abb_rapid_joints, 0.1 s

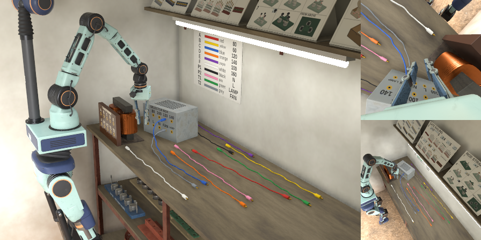R joints -12 23 -2 117 4 37 -45, 458 92 137, 4 4 -100, -80 60 -1, 25. Torso joints 422. Base. Camera -508 -2234 966, 43 85 -31, 89 -46 -1
MoveAbsJ [-12.3,23.4,-1.5,116.9,4.0,37.0,-45.0], vmax, fine, tool0;
g_MoveTo 24.8;
Set_torso [422.3];
Set_base [0.0,0.0,0.0];

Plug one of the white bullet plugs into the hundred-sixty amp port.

MoveAbsJ [-8.9,20.7,3.0,125.0,1.7,33.0,-59.2], vmax, fine, tool0;
